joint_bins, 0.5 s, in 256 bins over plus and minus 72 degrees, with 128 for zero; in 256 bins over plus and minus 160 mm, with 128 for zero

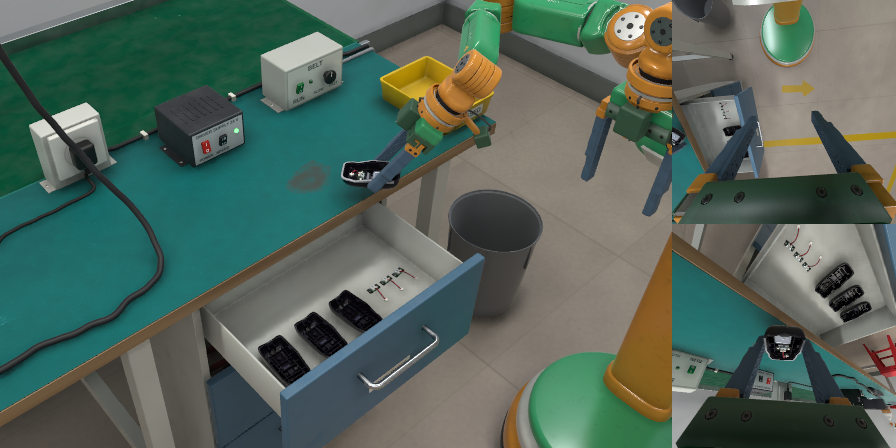R joints 45 83 -50 123 50 -86 90, 368 -389 219, 37 -41 -83, 77 63 2, 52. L joints 112 -4 -76 85 -68 103 -85, 275 -53 352, 0 0 -100, 0 100 0, 80. Torso joints 675. Camera 1041 244 961, -50 -54 -68, -75 66 2

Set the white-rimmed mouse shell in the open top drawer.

149 87 115 114 124 83 168 154 128 128 128 128 128 128 128 255 129
